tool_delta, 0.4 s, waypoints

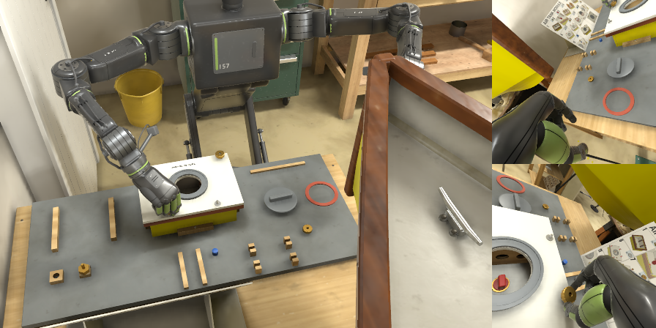R -196 961 807, -1 100 0, 87 0 -49, 8, tips 14 30 124, 15 63 125, 7 43 69, -10 40 61, -21 40 55. L 368 905 998, 0 100 -1, 54 1 84, 22, tips 15 -21 124, 15 -73 125, 7 -43 74, -10 -40 66, -21 -39 60. Base. Camera 1095, 1 70 71, 100 -1 0

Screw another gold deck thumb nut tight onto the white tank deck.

R500499500500500570492t504513497i502488496m500500496r500501496l500500498 L500500499500500500499t500501500i500500500m500500500r500500499l500500500 B500500500
